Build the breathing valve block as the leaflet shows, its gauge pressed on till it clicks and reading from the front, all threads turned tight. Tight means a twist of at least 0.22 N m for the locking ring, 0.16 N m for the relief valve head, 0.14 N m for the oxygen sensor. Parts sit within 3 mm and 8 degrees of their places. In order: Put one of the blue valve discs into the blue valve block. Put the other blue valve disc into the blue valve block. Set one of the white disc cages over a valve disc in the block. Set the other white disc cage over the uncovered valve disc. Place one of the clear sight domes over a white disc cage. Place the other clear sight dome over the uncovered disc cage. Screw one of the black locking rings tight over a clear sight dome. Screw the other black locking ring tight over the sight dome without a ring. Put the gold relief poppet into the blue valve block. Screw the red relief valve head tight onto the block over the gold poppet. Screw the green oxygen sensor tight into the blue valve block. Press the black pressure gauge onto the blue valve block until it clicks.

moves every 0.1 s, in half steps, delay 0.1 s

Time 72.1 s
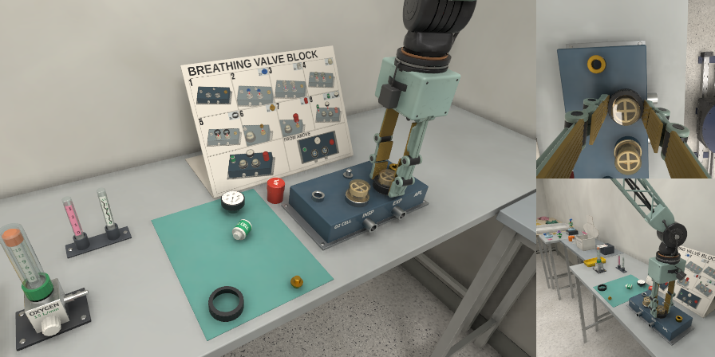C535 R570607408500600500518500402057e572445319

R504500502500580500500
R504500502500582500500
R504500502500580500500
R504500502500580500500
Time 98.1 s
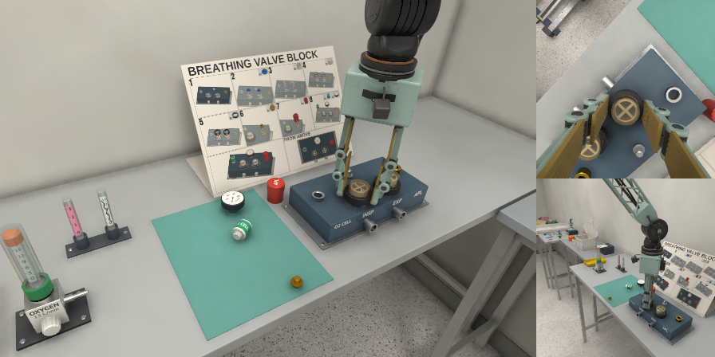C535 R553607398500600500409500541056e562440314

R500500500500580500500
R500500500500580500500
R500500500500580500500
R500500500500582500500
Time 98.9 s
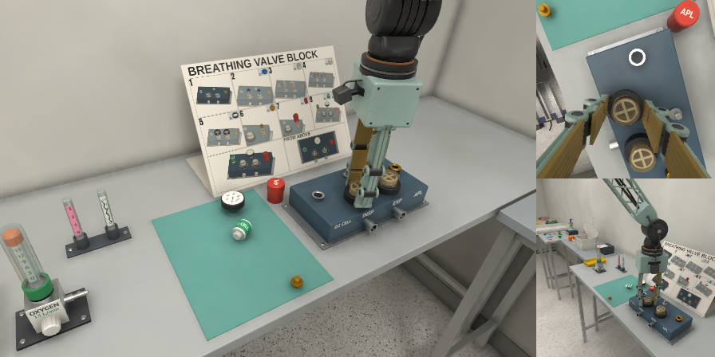C535 R553607398500600500508500600056e562440314

R500500502500580500500
R500500502500580500500
R500500502500580500500
R500500502500580500500
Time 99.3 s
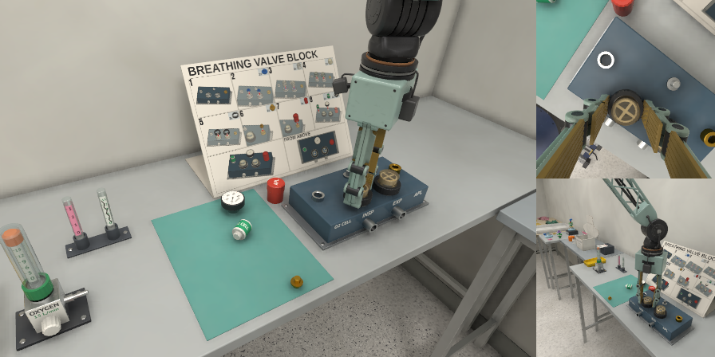C535 R553607398500600500565500576056e562440314

R500500502500580500500
R500500502500582500500
R500500502500582500500
R500500502500580500500
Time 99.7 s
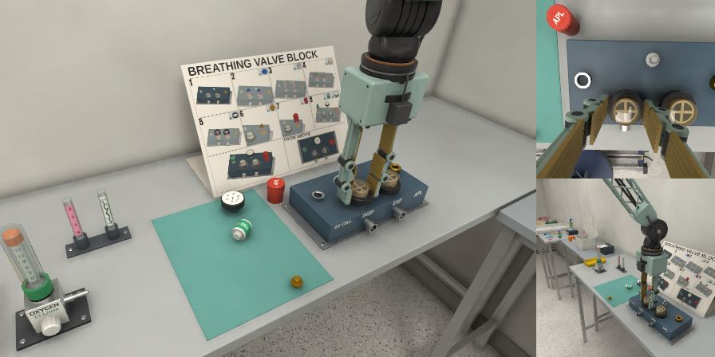C535 R553607398500600500597500525056e562440314

R500500502500580500500
R500500502500580500500
R500500502500582500500
R500500502500580500500
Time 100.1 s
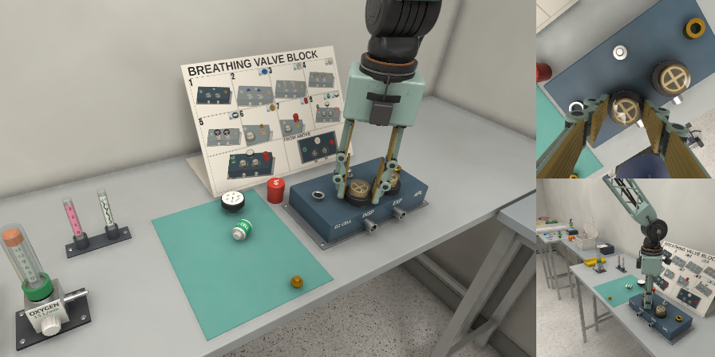C535 R553607398500600500593500464056e562440314

R502500502500580500500
R502500502500582500500
R502500502500580500500
R500500502500580500500
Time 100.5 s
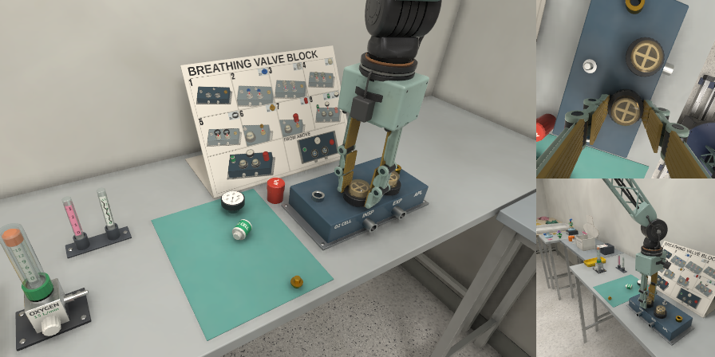C535 R552607398500600500555500416056e562440314

R500500502500580500500
R502500502500582500500
R502500502500582500500
R502500502500580500500
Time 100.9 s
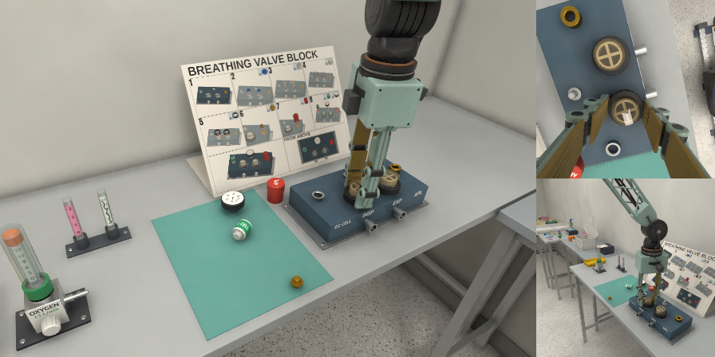C535 R552607398500600500496500400056e562440314

R502500502500580500500
R502500502500580500500
R502500500500574500500
R502500500500564500500
